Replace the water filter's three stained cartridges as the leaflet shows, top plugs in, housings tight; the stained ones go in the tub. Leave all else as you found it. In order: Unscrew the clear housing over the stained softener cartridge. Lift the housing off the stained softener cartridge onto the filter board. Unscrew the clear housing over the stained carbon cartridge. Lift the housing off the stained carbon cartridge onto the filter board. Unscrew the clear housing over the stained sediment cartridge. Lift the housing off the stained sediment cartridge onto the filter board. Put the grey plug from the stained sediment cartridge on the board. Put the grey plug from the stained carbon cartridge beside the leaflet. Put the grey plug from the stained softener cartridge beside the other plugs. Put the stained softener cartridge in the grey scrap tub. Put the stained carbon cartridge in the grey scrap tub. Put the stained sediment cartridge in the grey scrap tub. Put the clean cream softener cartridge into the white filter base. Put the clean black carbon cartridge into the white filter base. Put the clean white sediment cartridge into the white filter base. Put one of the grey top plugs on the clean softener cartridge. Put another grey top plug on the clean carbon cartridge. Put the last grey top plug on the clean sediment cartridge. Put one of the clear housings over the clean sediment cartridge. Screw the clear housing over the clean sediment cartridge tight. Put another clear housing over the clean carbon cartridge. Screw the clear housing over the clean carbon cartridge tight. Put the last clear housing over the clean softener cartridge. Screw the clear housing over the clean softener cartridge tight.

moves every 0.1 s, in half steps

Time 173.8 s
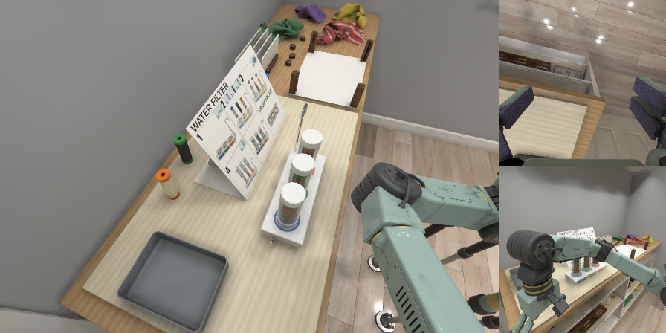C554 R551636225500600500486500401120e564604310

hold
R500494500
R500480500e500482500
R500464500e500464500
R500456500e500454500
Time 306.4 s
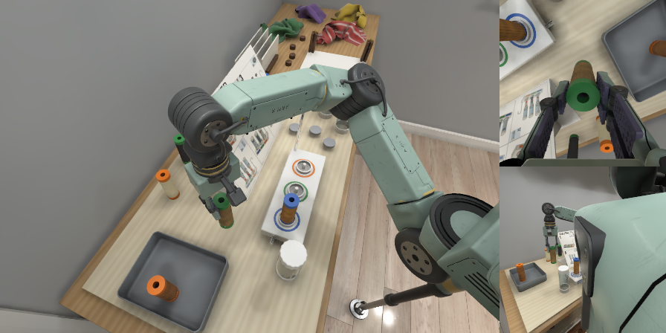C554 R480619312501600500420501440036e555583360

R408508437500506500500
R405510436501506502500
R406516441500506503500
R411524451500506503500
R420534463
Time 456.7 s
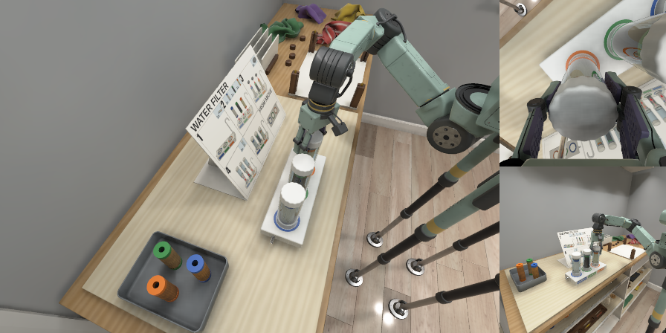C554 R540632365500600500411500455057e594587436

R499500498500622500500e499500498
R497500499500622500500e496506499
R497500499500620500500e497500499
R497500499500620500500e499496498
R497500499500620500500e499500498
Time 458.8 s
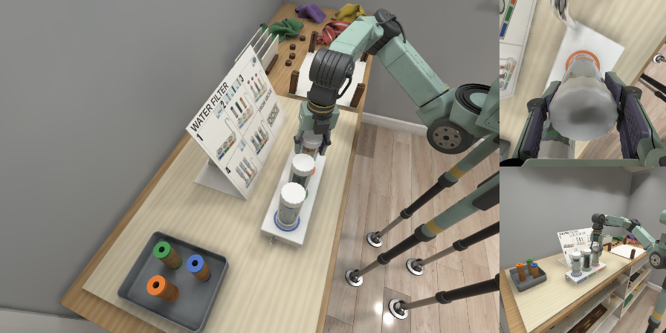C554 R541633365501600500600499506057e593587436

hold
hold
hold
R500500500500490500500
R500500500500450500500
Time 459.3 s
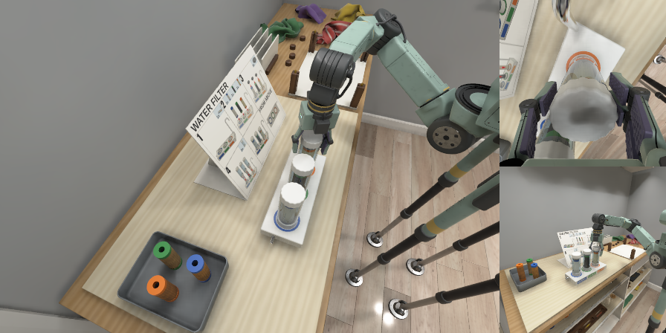C554 R540633365500600500600500508069e594588436

R498500501500406500500e476546504
R500500500500382500500
R500502500500378500500e485526501
R500500500500378500500e494508500
R500500500500380500500e499498498
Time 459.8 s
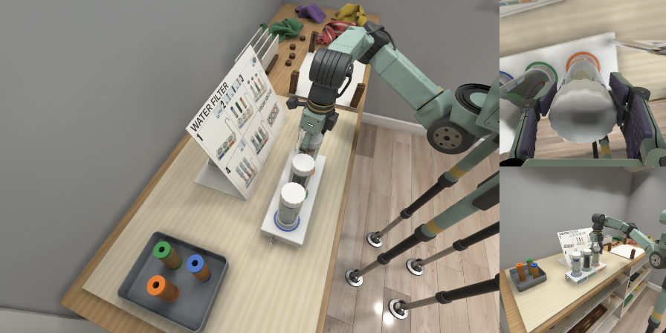C554 R540633365500600500547500588069e589596437

R500502500500380500500e502498499
R500500500501378502500e500500500
R500498500500380500500e502494499
R500500500500376500500e498504501
R500500500500378500500e501502502
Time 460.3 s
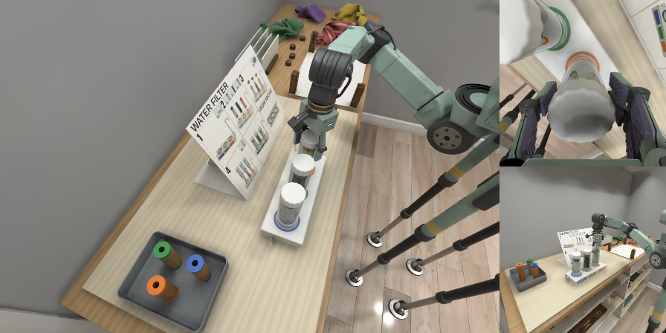C554 R540633365500600500441500581069e589596437

R500500500500382500500e496506499
R500500500500380500500e502496499
R500500500500378500500e500500500
R500500500501378502500e500500500
R500500500500378500500e502496499
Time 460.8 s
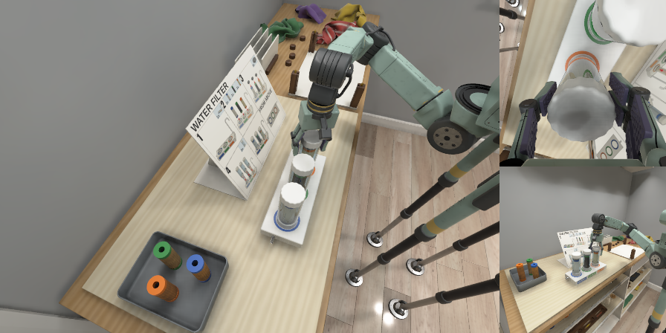C554 R540633365500600500401500483069e589596437

R500500500500380500500e500500500
R500500500500378500500e503496501
R500500500500378500500e498504501
R500500500500382500500e502496499
R500500500500380500500e498506501
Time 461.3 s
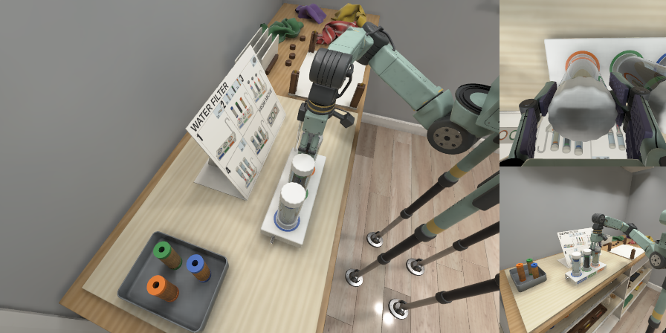C554 R540633365500600500472500404069e589596437

R500498500501390502479e500500500
R500500500500428500500e502496499
hold
R500500500500496500500
hold
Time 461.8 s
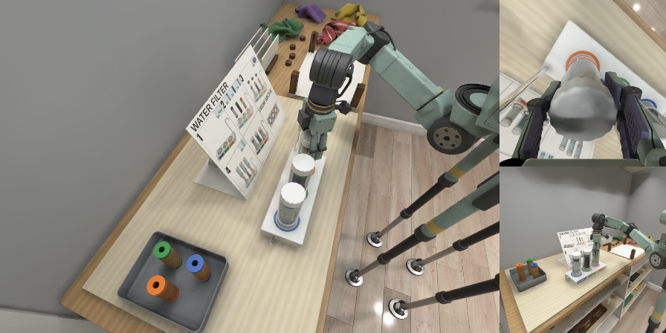C554 R540633365500600500525500403057e589596437

hold
hold
hold
R498500501500508500500
R498500501500550500500
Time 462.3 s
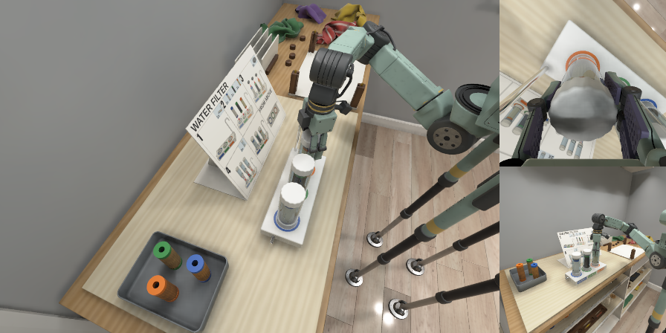C554 R540633365500600500523500403057e589596437

R498500501500596500500
R500500500500618500500
R500500500500620500500e516470496
R498500501500620500500e509482497
R498500501500622500500e502494499
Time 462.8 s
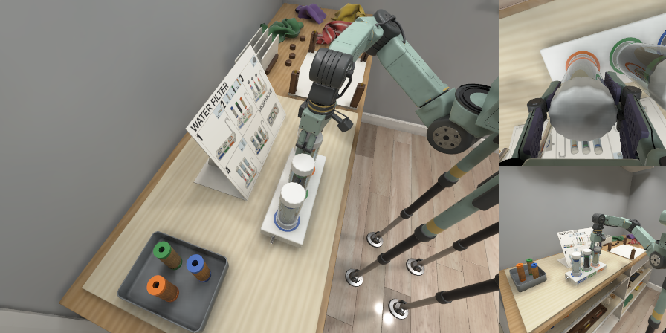C554 R540633365500600500431500428057e594588436

R498500501500624500500e496506501
R497500499500622500500e500498500
R497500499500622500500e499500498
R497500499500622500500e496506499
R497500499500622500500e500500500
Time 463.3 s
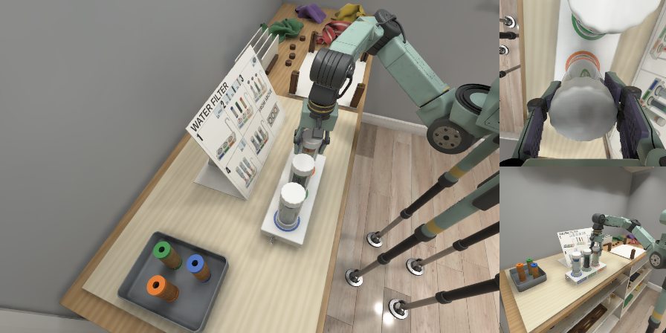C554 R541633365500600500405500531057e593588436

R497500499500620500500e498502501
R497500499500620500500e502494499
R496500499500622500500e502496499
R496500501500620500500e496508501
R496502501500620500500e500500500
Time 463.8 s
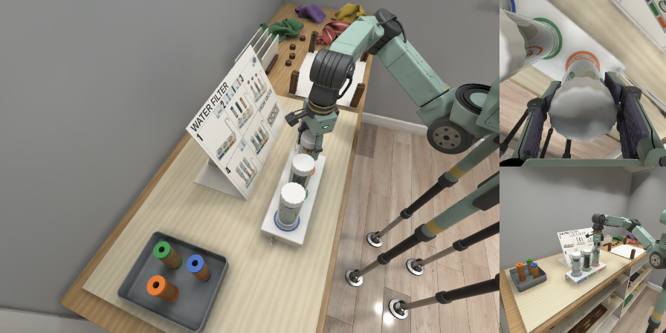C554 R541633365500600500486500599057e593588436

R496502501500620500500e500500500
R496502501500622500500e496508501
R496502501500620500500e501500502
R496502501500622500500e501500502
R496502501501622502500e504496501
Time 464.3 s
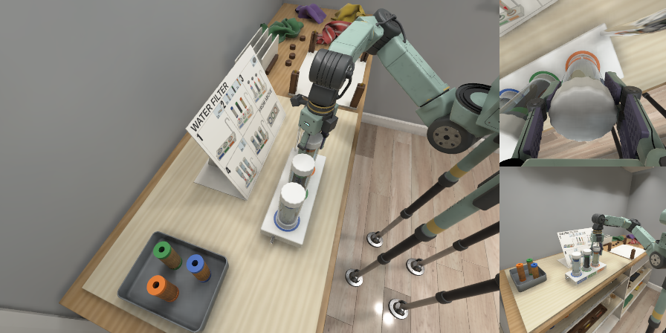C554 R541633365501600500582499558057e593588436

R496502501501616502500e501502502
R499500498497578503500
R497500499498536501500
hold
hold
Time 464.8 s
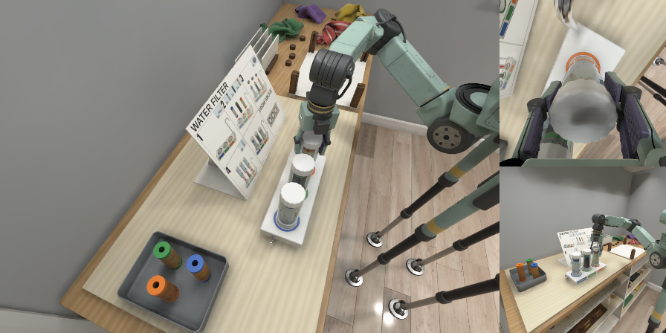C554 R541633365500600500600500508057e594588436

R497500499500506500515
hold
hold
hold
hold
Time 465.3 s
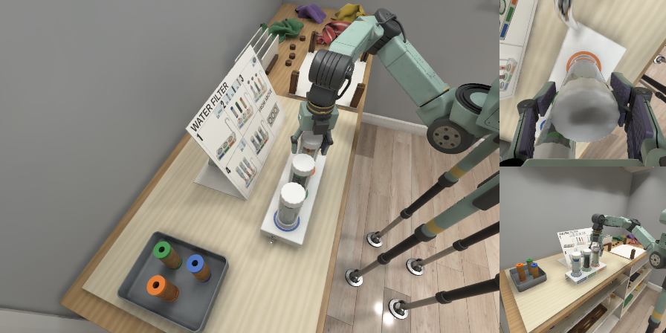C554 R540633365500600500600500506072e594587436

hold
R500488500
R500466500e501494496
R500440500
R502418499
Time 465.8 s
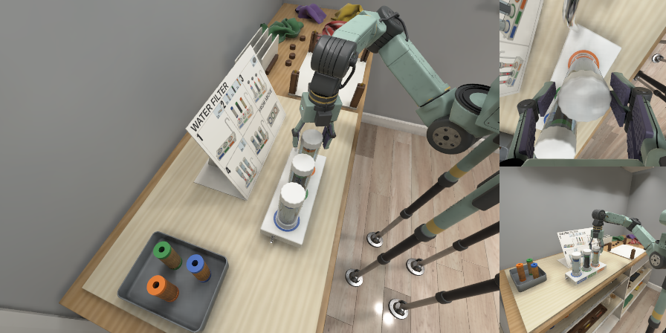C554 R540624365500600500600500505072e594585435

R508414499500498500540
R520426501500500500540
R542444504500500500540
R568458505500500500540e536486517
R574472505
